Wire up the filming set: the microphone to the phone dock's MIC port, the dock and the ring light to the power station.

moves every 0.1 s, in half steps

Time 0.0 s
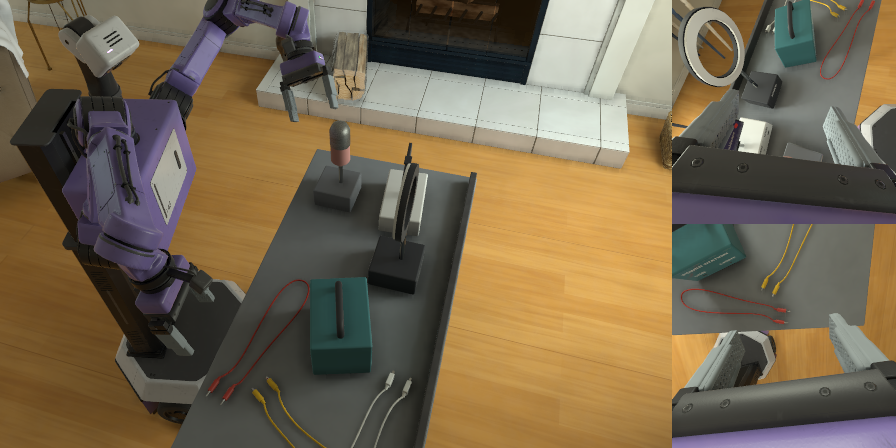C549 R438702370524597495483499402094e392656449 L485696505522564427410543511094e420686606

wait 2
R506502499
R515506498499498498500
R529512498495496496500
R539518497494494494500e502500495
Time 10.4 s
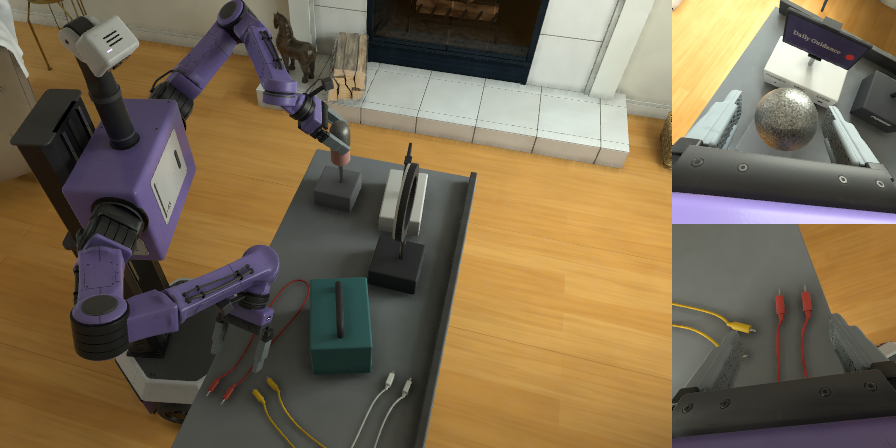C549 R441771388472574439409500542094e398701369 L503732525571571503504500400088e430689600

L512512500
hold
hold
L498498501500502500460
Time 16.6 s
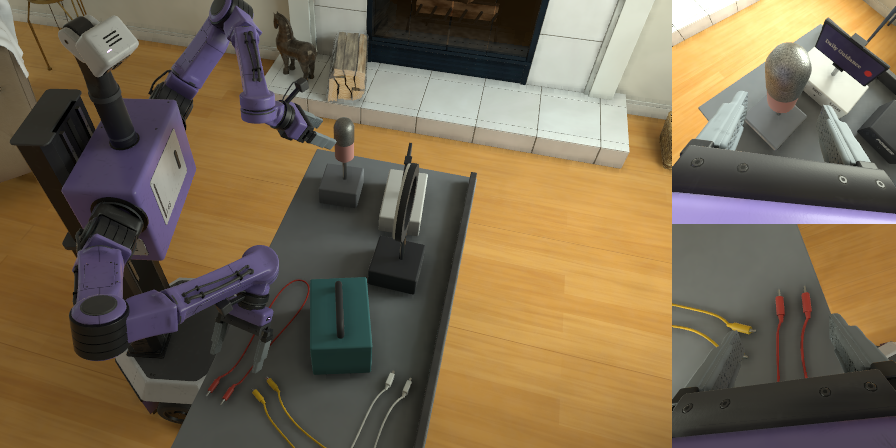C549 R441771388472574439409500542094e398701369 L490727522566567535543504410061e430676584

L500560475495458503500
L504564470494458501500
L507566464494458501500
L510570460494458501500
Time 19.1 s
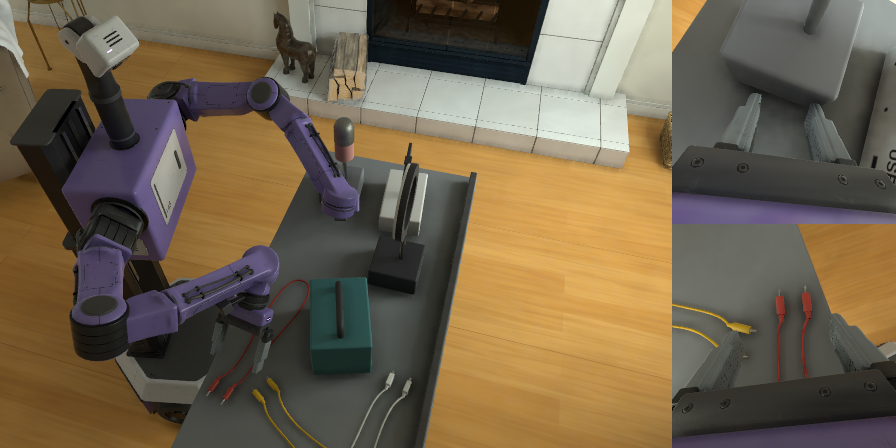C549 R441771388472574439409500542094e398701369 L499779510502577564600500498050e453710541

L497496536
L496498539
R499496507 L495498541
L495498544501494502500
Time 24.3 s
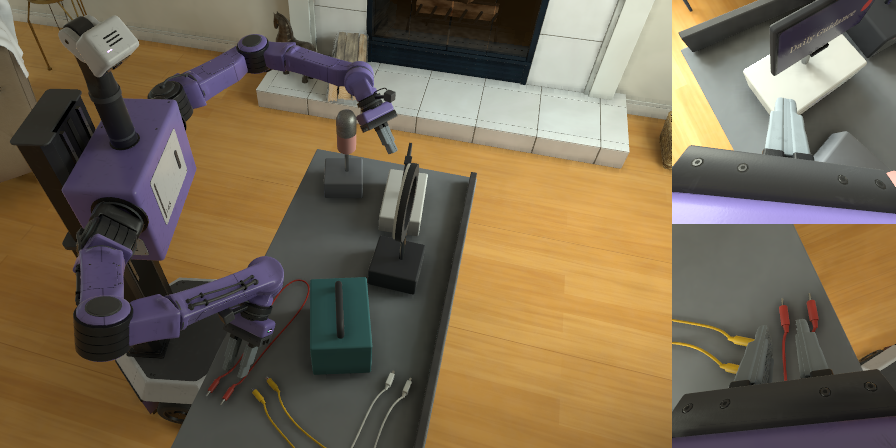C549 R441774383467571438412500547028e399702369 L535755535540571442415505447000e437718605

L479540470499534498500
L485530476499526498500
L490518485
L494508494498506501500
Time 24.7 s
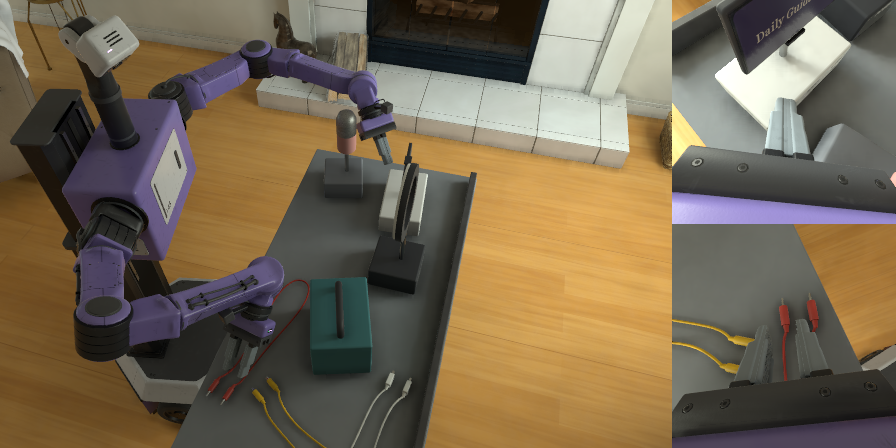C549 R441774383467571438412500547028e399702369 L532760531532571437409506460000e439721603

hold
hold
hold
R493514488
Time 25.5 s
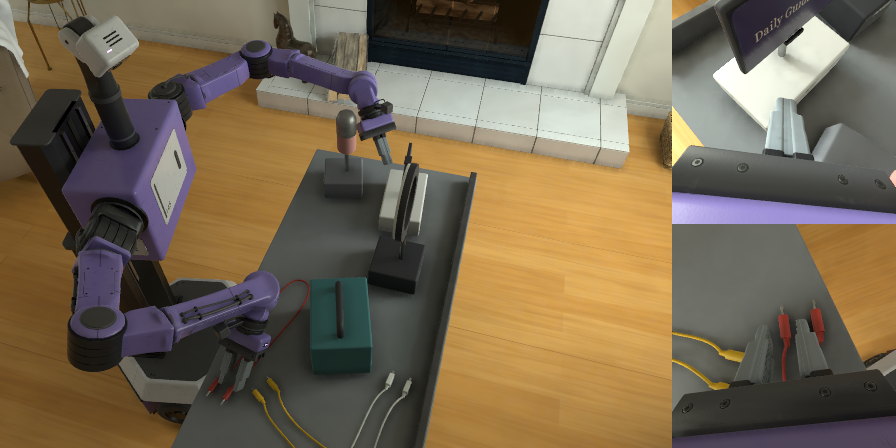C549 R438780378467571438412500548028e395706367 L532760531531570436408505460000e439721603

R489522481 L500500500
R492512490
hold
hold
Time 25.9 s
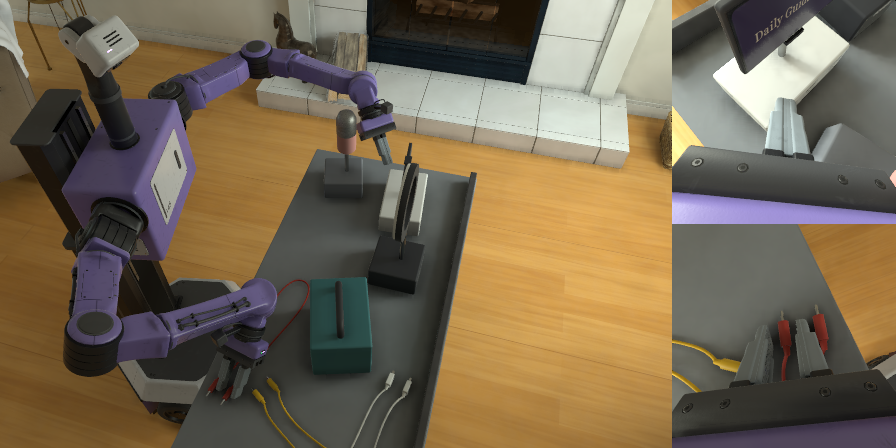C549 R437782376467571438412501547028e393708365 L532760531531570436408505460000e439721603

R500500500500500500472
hold
hold
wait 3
R505482509500496500500 L499506494499506503500
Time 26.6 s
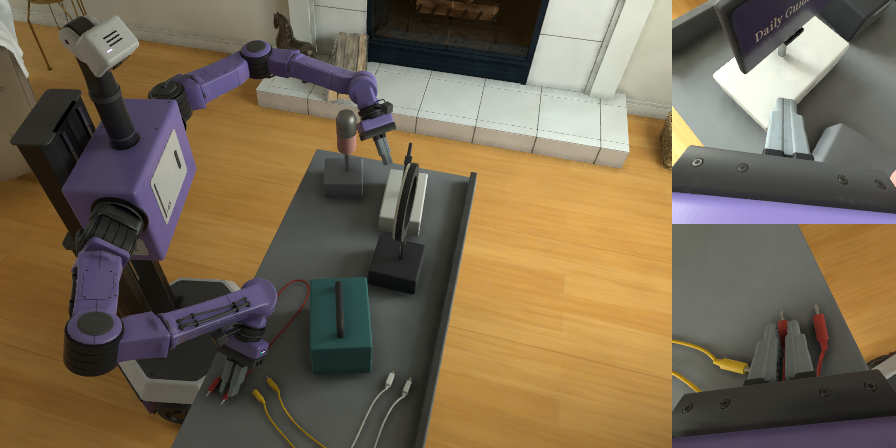C549 R437782376467571438412501547011e393708366 L532761531531570436408505460000e439721603

R512464521501492497500 L499512487497512504500
R526456547501482493500 L508518468492516502500
R540464572501474490500 L514522456487514501500
R552478594501466490500 L514524456488510500500
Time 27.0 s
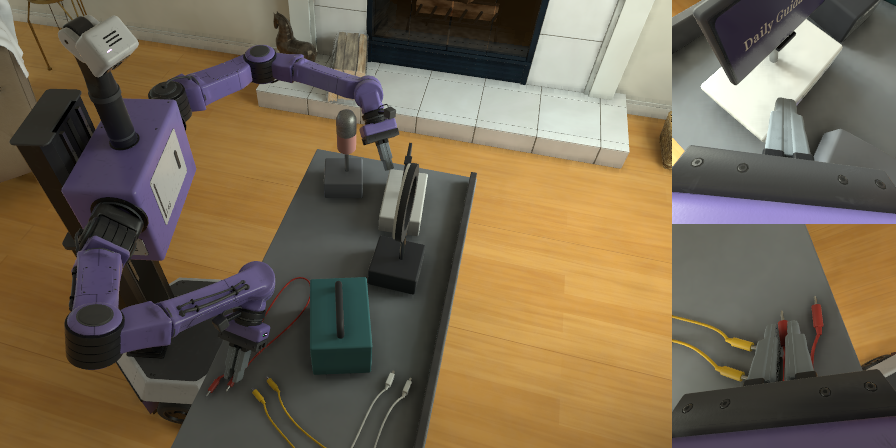C549 R441776383476572435408504539011e396704368 L533763527525568431405502468000e443724599

R559488607504462486500 L511524466
R562496612506460485500 L505522481497502499500
R560498613507460484500 L502518492
R558500614506460485500 L499516498
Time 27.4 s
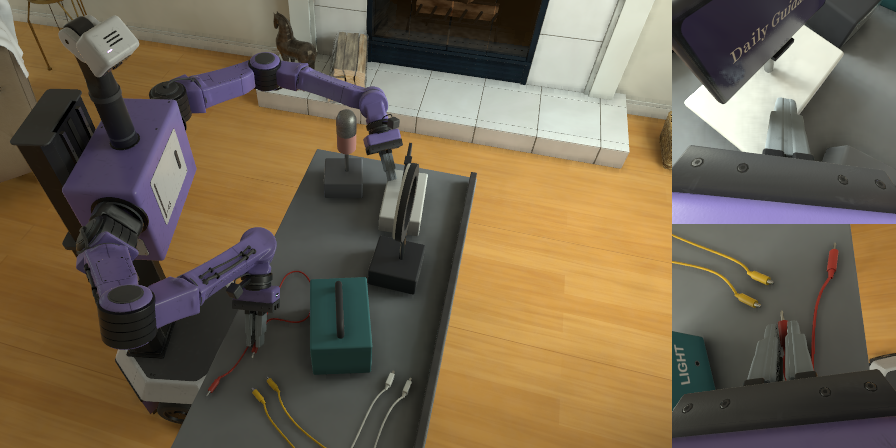C549 R452774402497574433402511516011e410700375 L534767522523566428405501470000e445727595

R558498614507458484500 L499512503
R558498614508458486500 L499514503
R560496613508458486500
R561494615508460486500
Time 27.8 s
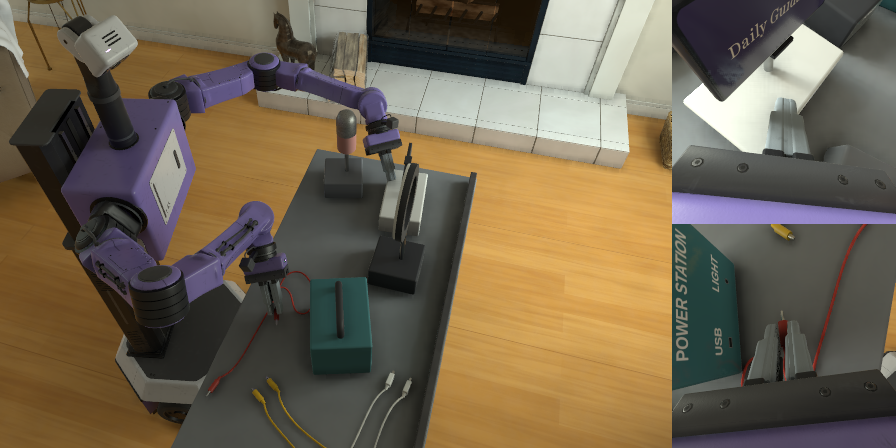C549 R462773423521576438402519491011e422699385 L534767522524565428405502470000e445727596

R563492614507460484500
R563492614509460484500
R562490612509458484500
R564490611510458485500
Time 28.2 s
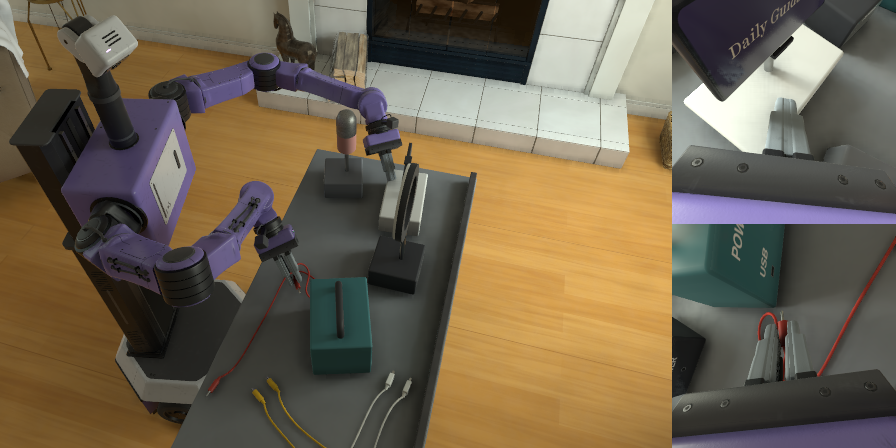C549 R473772443542575450410529468011e431700395 L534767522524565428405502470000e445727596

R566490612510458485500
R568494611509460484500
R567494609509460484500
R567498609509460484500
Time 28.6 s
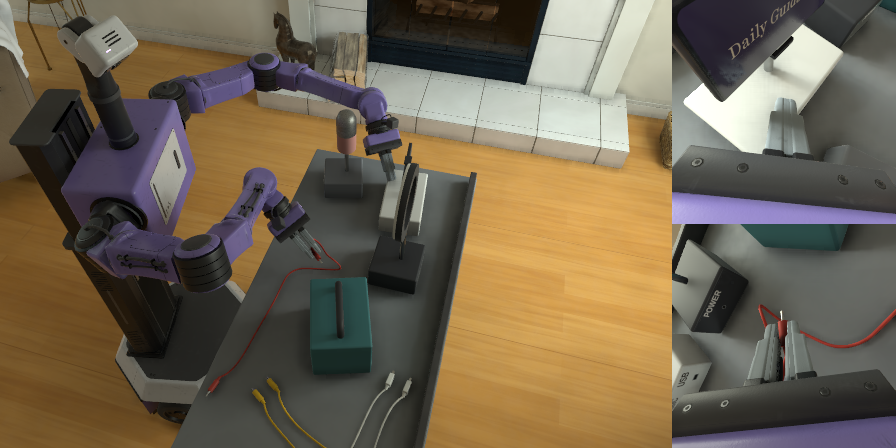C549 R484770463560573466423539449011e437702404 L534767522524565428405502470000e445727596

R568500606511458483500
R570504605511458483500
R569508604511460483500
R568514602511460483500
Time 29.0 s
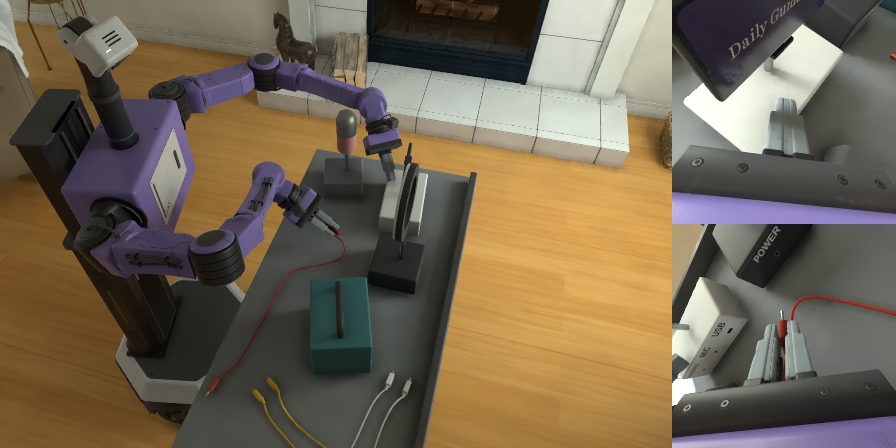C549 R496770482573567487443550435011e441708411 L534767522524565428405502470000e445727596

R568518602512460484500
R567520600514460483500
R567520600514460483500
R563522593515462485500
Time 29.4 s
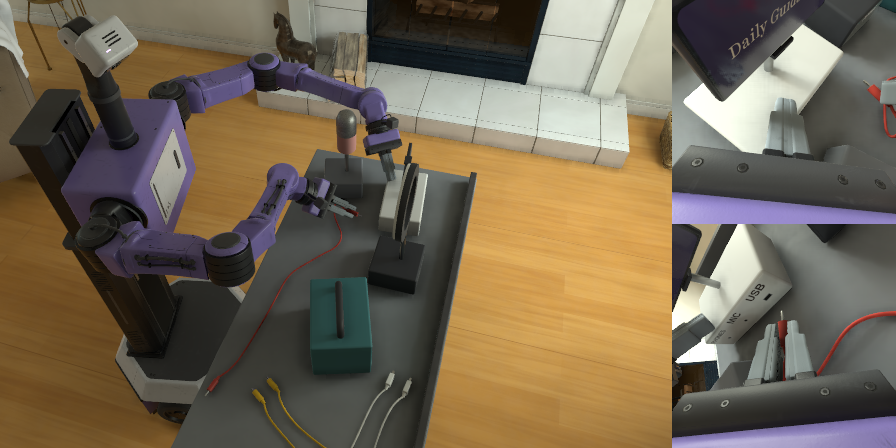C549 R508774500579560510465559428011e445717417 L534767522524565428405502470000e445727596

R559520586514464488500
R548520570511472491500e506538524
R538516552510478492500
R524510530
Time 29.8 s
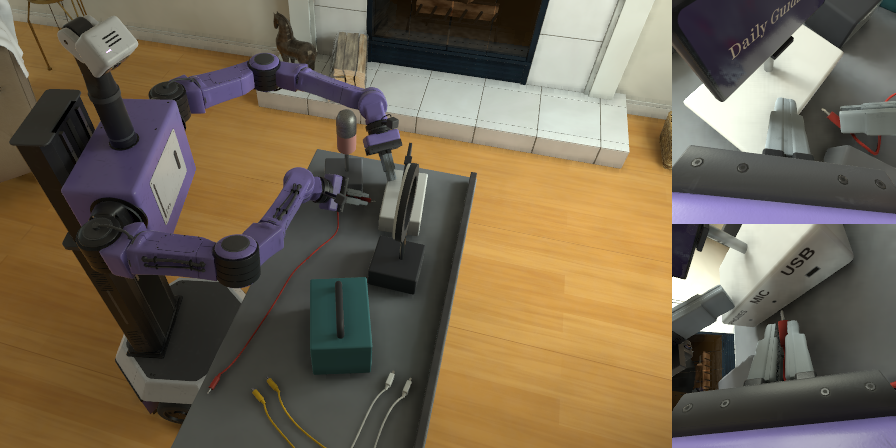C549 R516777514579554529482566427011e446725422 L534767522524565428405502470000e445727596

R512506514503494496500
R505502502
R503502498
hold
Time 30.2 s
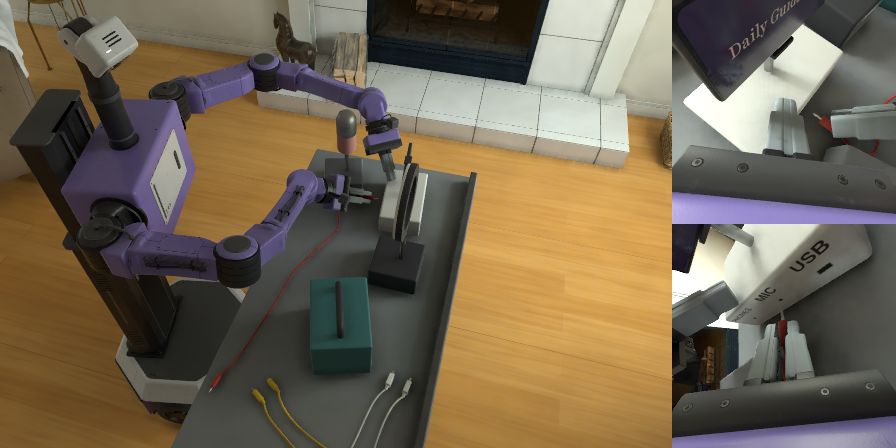C549 R518777516579552532485567427011e446726422 L534767522524565428405502470000e445727596

hold
hold
R504502500
R505504502
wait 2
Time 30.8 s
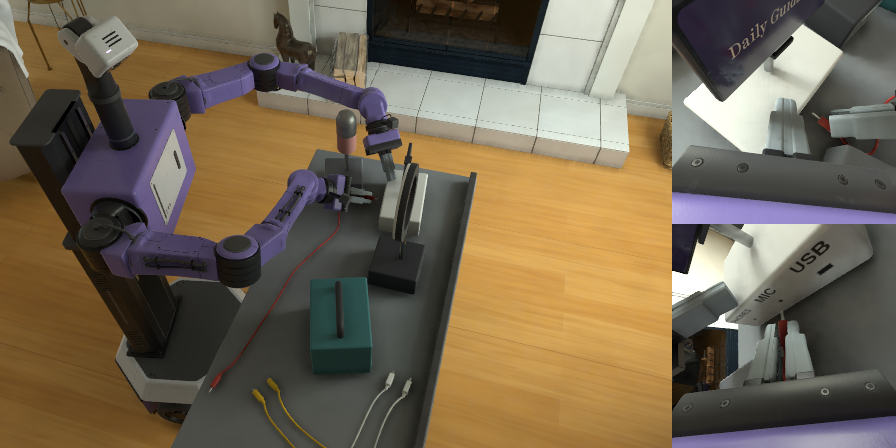C549 R518777516579552532485567427011e446727423 L534767522524565428405502470000e445727596

hold
R511502499500498500500 L500518500
R519502497 L500522500
R525502495500498500500 L500528500
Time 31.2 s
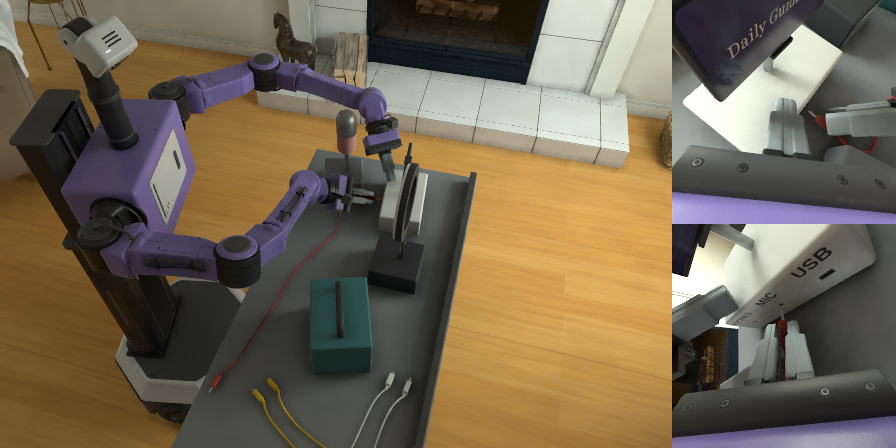C549 R519777515579552532486567427011e446727423 L534767522524565428405502470000e445727596

R525502495 L501532502
R523504496
R523504496
R528504496
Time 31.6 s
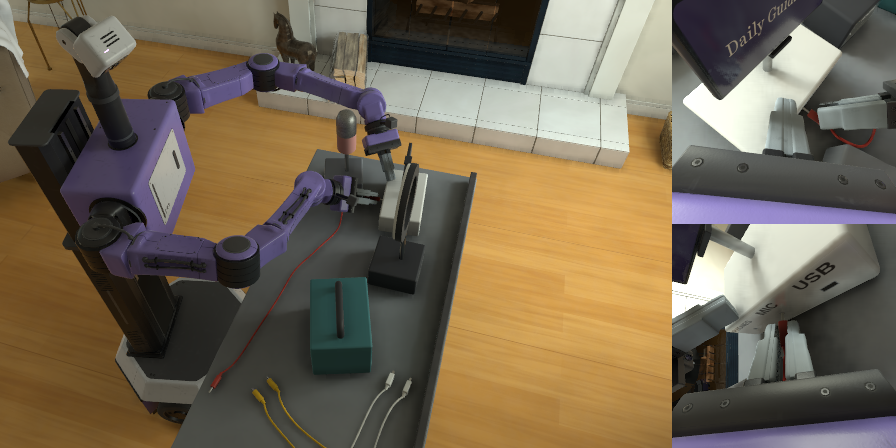C549 R523777515579552533486567427011e446728423 L534767522525564427405502470000e445728596

R529502495499502498500
R531502494
R534502495500502496500
hold
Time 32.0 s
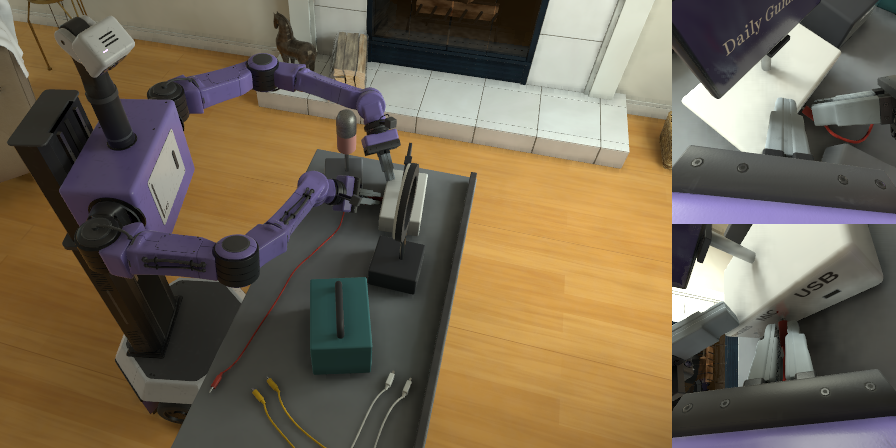C549 R524777515578552533486567427011e446728424 L533767522525564427405502470000e445728596

R531502494500504496500
hold
hold
hold
R514502497 L504522500
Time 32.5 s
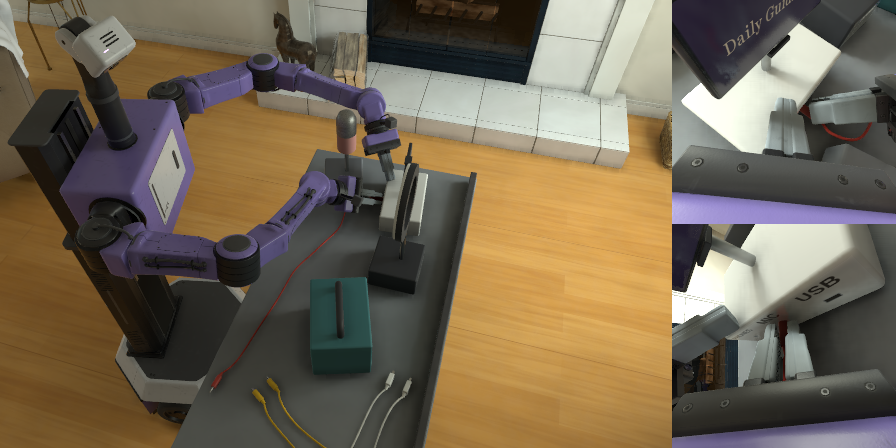C549 R525777514579552533486567427011e446728424 L534767522525564427405502470000e445728596

R508502498 L504514500
R502502499501502497500
R500502500500500500500 L504512500
R498502501 L502512499
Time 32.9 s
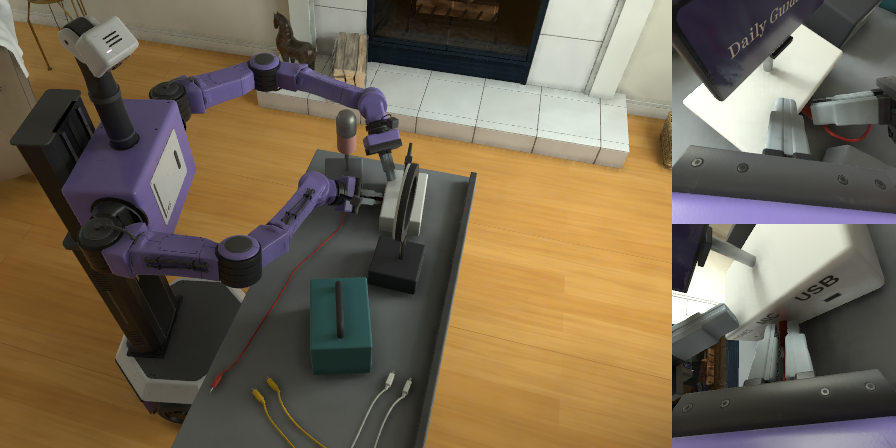C549 R525777514579551533487567427011e446728423 L534767522524565428405501470000e445727596

hold
hold
hold
R498502501501500502514
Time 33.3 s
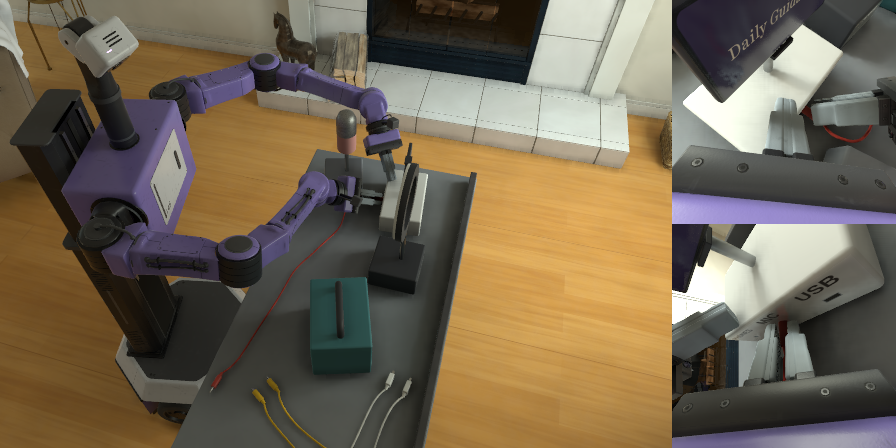C549 R525777514579551532486567427012e446728423 L534767522524565428405501470000e445727596

hold
hold
R502502499
R494494494498500501500 L498500508503502501500
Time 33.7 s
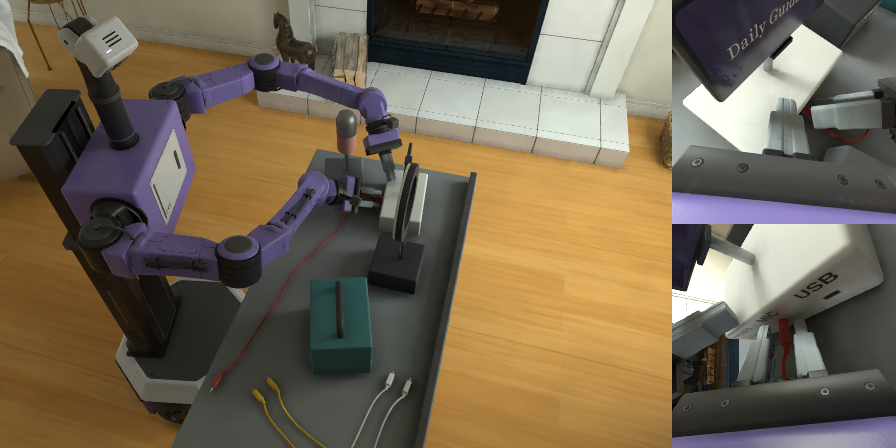C549 R525777514579552533486567427025e446728423 L534767522524565428405501470000e445727596

R480482484498502501500 L489478522505504502500
R461472462495510503500 L480462543506508503500
R443470438492520507500 L472456568505512504500
R433474416489530509500 L464472591504516507500
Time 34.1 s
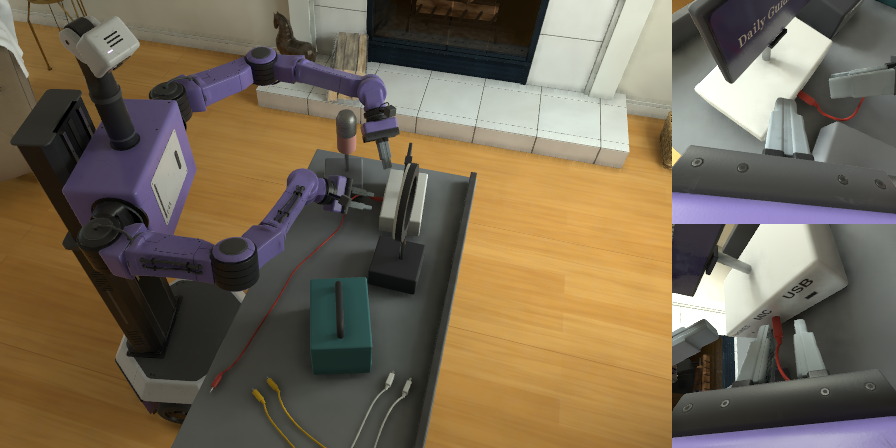C549 R517773507580555525479564426025e445723418 L531762531519568429403501475000e443724599

R432486403486536512500 L459488607504520507500
R436496396485538515503 L455500612505522509540
R438502392486540517500 L449506615505524509540
R436502393486542517500 L438518603506524506540
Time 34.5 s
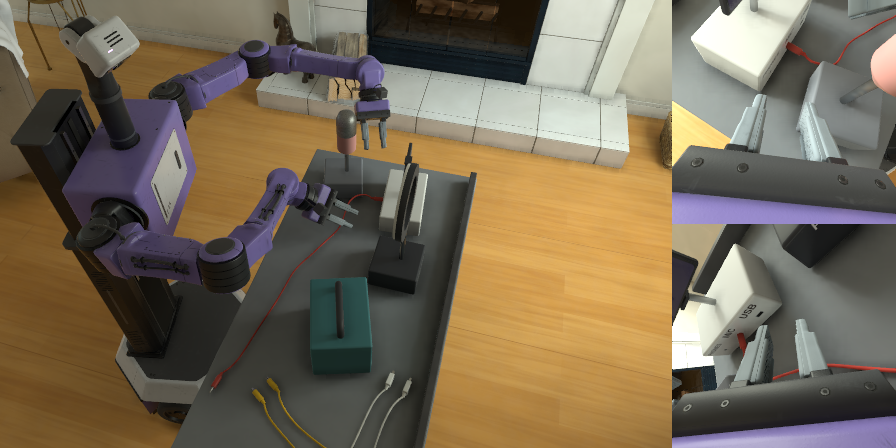C549 R505772488578563502457556429028e442714410 L522761551506570429401496488049e437722605

R434502393486542517500 L426532585505528502500
R432502394487542518500 L417550553506528499500
R431502392487542518500 L418566518504528495500
R430502390489544517500 L431568490503526496500
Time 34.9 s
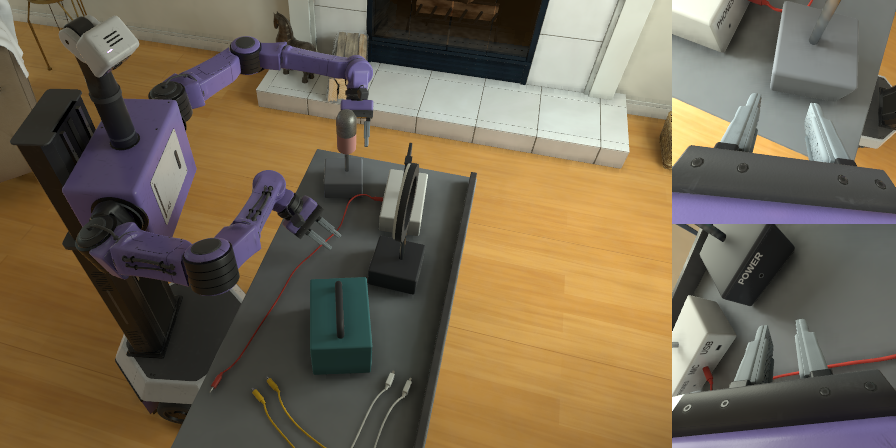C549 R493772469568570478435545439028e438707404 L508771560496572431400499505050e430724613

R429502388489544517500 L445562480503522496500
R428502391489544517500 L466544484501514497500
R429502393489544517500 L482522492
R428502394491544516500
